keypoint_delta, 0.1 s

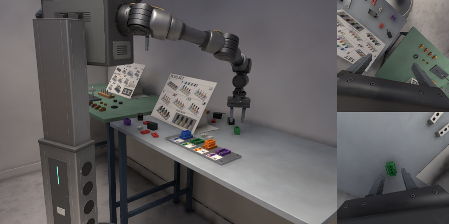R 370 425 1449, -1 100 0, -100 -1 9, 46. L -177 79 1736, 0 100 0, -89 0 46, 110. Base. Camera 503, 1 26 97, 100 -2 0

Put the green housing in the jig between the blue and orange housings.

R506514503503500500503501500 L500500500
